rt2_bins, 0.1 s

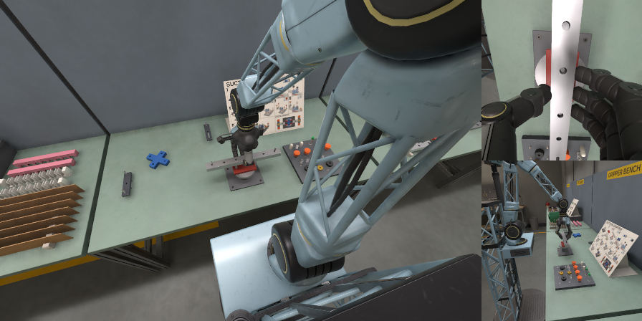R 447 33 144, 1 1 -100, 100 -3 1, 24, tips 0 -25 175, 30 23 178, 0 23 178, -30 23 178. Base. Head -17 54. Camera 10 182 756, 56 -17 -81, -29 -96 0

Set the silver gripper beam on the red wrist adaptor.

0 128 129 126 128 128 128 240 128 128 128 128 128 128 128 128 128 128 128 128 128 128 128 128 128
